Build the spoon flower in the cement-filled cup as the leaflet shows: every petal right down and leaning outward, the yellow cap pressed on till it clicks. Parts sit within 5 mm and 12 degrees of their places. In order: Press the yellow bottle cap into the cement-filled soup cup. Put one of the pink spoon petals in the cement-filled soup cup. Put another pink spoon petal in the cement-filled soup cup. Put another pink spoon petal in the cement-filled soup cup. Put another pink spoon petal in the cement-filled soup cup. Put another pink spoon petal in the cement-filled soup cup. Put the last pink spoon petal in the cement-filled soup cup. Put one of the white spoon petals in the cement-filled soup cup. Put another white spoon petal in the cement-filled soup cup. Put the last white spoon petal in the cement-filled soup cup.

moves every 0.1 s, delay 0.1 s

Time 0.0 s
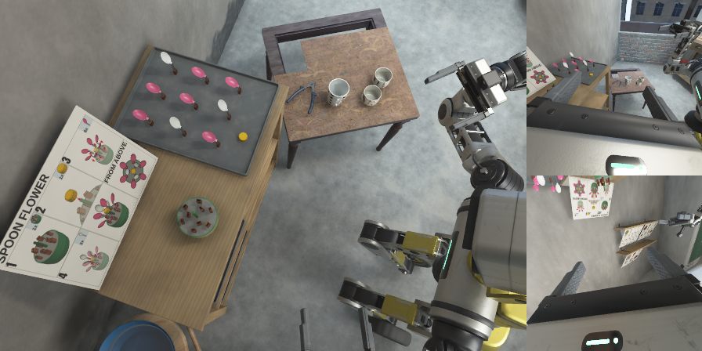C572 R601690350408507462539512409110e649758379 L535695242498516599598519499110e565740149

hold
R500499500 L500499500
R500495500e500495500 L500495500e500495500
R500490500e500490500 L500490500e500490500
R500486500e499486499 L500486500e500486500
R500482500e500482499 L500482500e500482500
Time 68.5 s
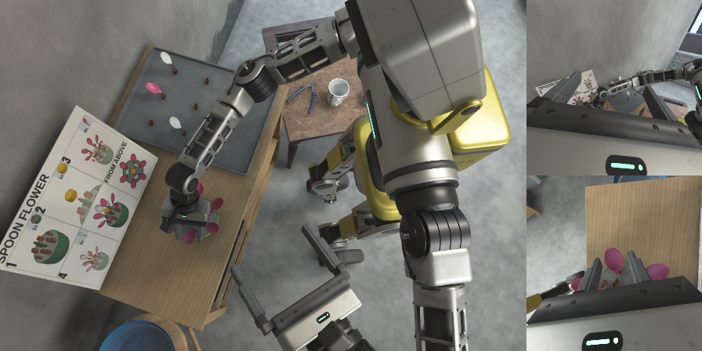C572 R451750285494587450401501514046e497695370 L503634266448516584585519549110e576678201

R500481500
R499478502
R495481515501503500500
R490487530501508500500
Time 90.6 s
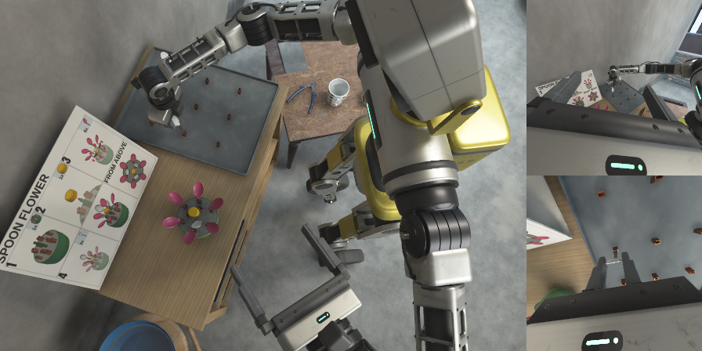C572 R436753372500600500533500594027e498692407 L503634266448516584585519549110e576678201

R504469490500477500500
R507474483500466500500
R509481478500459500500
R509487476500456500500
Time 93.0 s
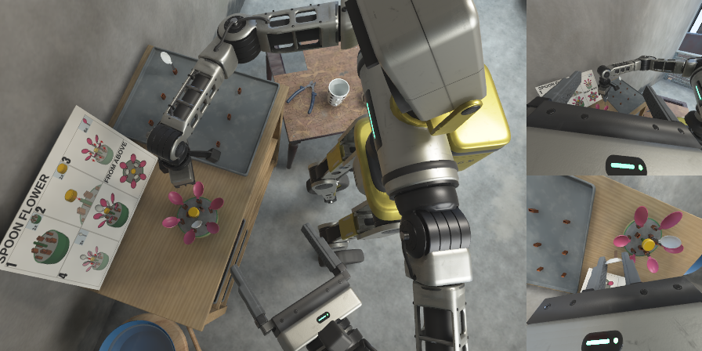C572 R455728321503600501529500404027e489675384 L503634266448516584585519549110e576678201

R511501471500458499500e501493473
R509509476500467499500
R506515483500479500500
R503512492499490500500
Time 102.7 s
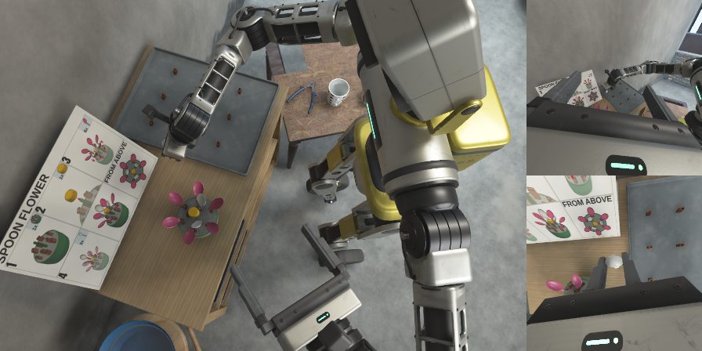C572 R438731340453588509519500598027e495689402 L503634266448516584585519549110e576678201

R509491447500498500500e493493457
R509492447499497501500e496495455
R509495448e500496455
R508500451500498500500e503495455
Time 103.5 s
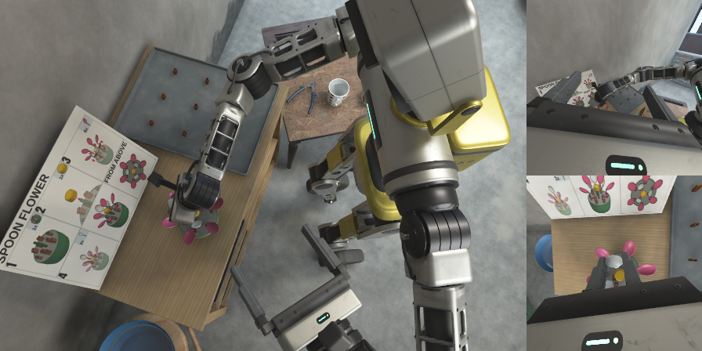C572 R444732303453588507514499599027e494686367 L503634266448516584585519549110e576678201

hold
hold
R501508500
R501516501
R501518501
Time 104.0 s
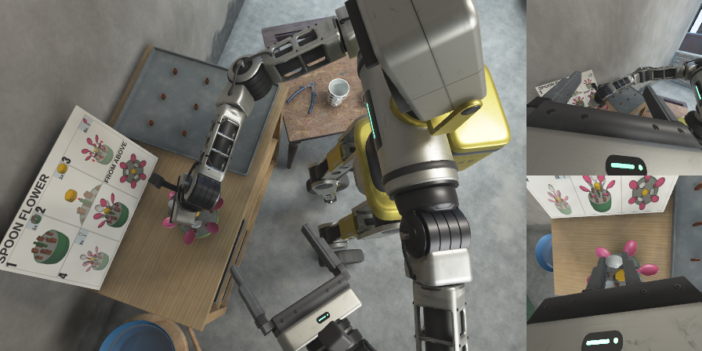C572 R444733303453588507514500599027e495688367 L503634266448516584585519549110e576678201

R500515500
R500514500
R500513500
R500511500
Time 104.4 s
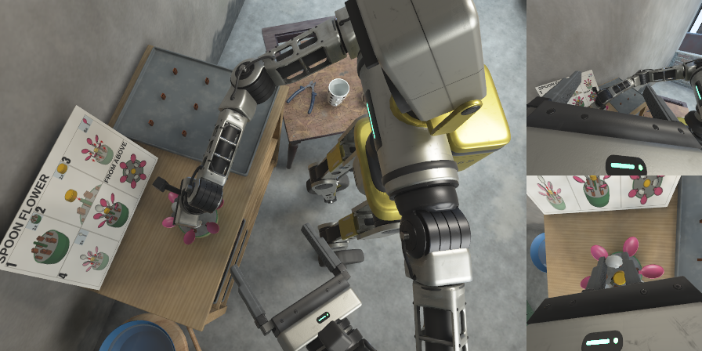C572 R444740303453588507514500599027e496691366 L503634266448516584585519549110e576678201

R500508500
hold
hold
hold
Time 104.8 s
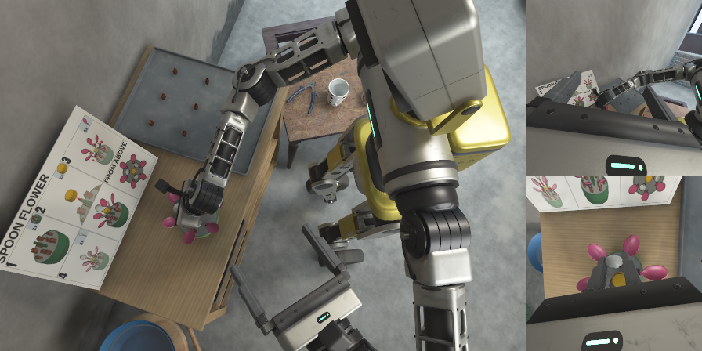C572 R444743303453588507514500599027e497692366 L503634266448516584585519549110e576678201

R500501500499500500519
hold
hold
R500500500
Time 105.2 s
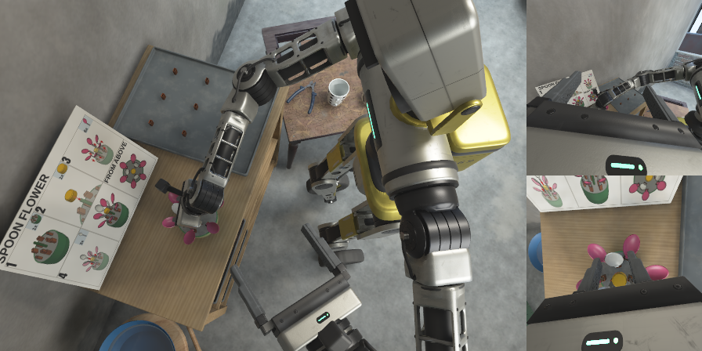C572 R444744303453588506514501599046e497693366 L503634266448516584585519549110e576678201

R500497500
R500491500
R500484500
R500479500
R504477506501498500500e493489510
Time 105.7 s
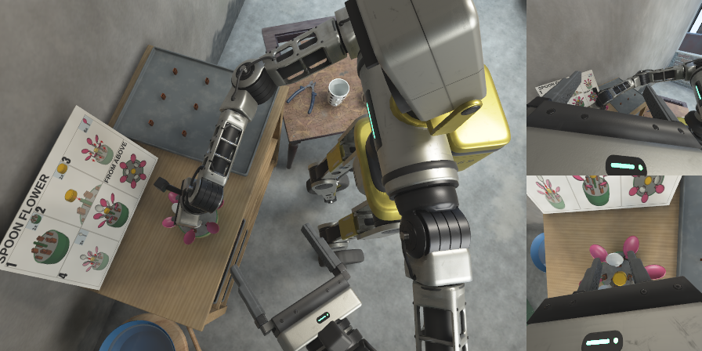C572 R444740303453588506514501599046e496691367 L503634266448516584585519549110e576678201

R511477515501494499500
R517480525500489499500
R522484533500483498500
R526488537500479497500
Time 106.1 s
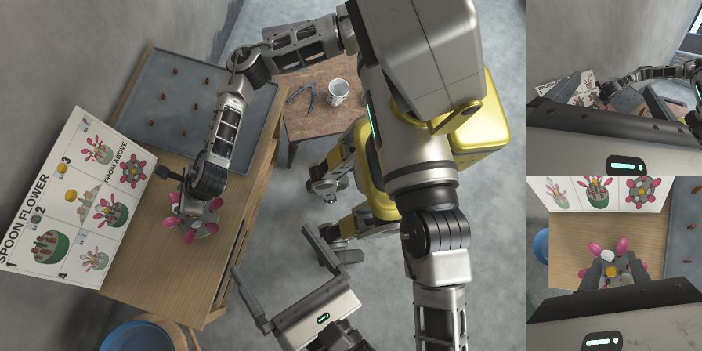C572 R448730309453588502505500600046e493688377 L503634266448516584585519549110e576678201

R527489538501476497500
R527490538501477497500
R526491537501479497500e511492553
R523496532501483498500e512492544
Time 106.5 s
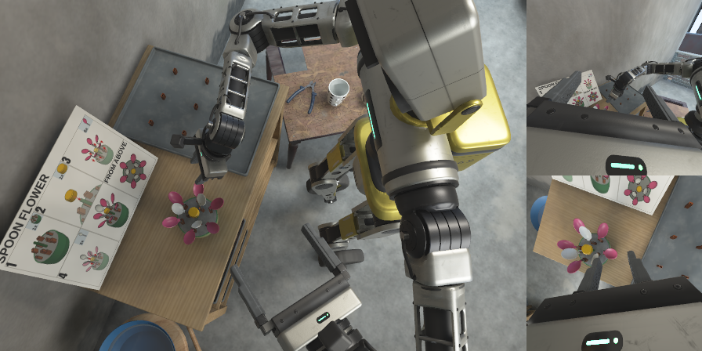C572 R460725325457590487472500596046e495688402 L503634266448516584585519549110e576678201

R518500525501489498500
R512503515
R505502506500498500500
hold
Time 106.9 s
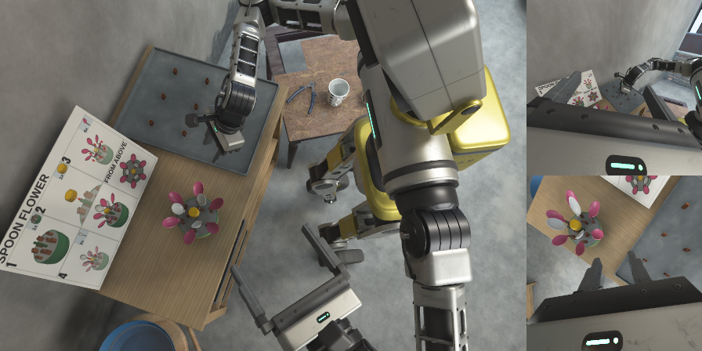C572 R468724336462591481455500590046e500686417 L503634266448516584585519549110e576678201

hold
R499500500
hold
hold
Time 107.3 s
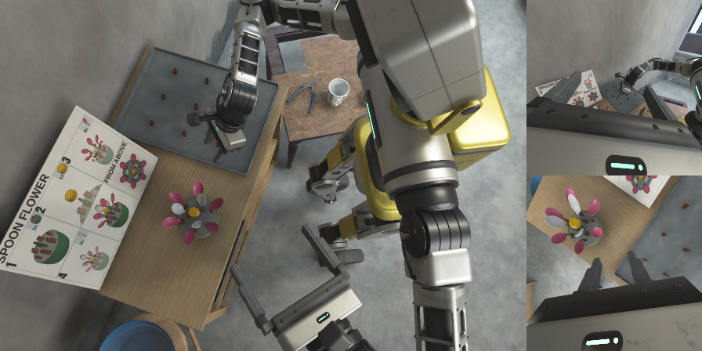C572 R468724336462590481455500589046e500686417 L503634266448516584585519549110e576678201

hold
hold
hold
hold
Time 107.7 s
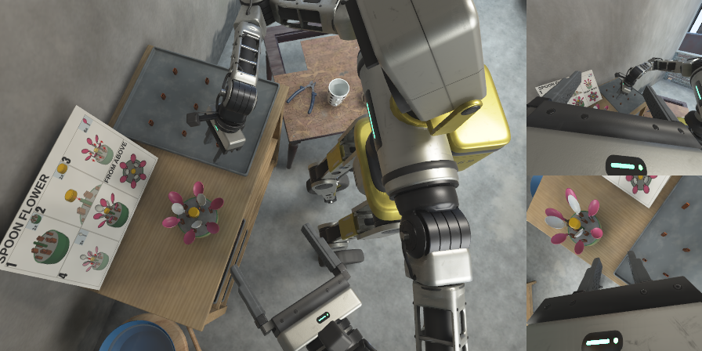C572 R468724336462590481455500589046e500686417 L503634266448516584585519549110e576678201

hold
hold
hold
hold
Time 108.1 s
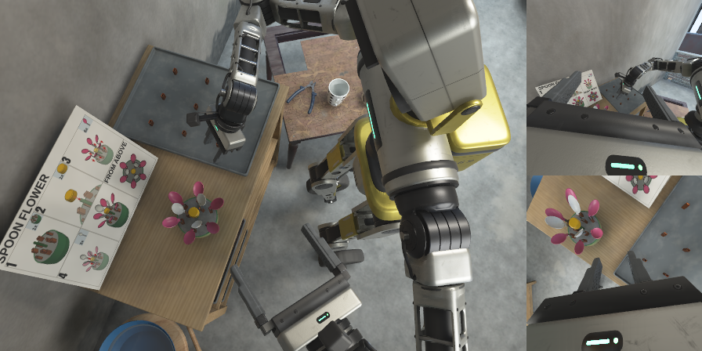C572 R468724336462590481455500589046e500686417 L503634266448516584585519549110e576678201

done
